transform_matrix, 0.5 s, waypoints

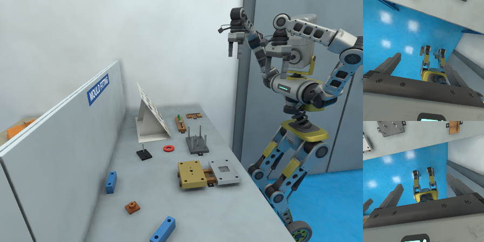R 396 -75 448, 0 0 -100, 0 -100 0, 110. L 333 227 394, 0 0 -100, 0 -100 0, 110. Base. Camera 905 1087 568, -15 -91 -38, -98 18 -3
right matrix: 1.000 -0.001 0.001 0.396 -0.001 -1.000 0.002 -0.075 0.001 -0.002 -1.000 0.448; gripper: 0.110
left matrix: 1.000 0.000 0.002 0.333 0.000 -1.000 0.001 0.227 0.002 -0.001 -1.000 0.394; gripper: 0.110
base: 0.000 0.000 0.000

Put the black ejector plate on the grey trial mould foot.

right matrix: 1.000 0.000 0.001 0.397 0.000 -1.000 0.001 -0.074 0.001 -0.001 -1.000 0.448
left matrix: 1.000 0.001 0.001 0.333 0.001 -1.000 -0.001 0.228 0.001 0.001 -1.000 0.394
base: 0.108 0.013 0.255
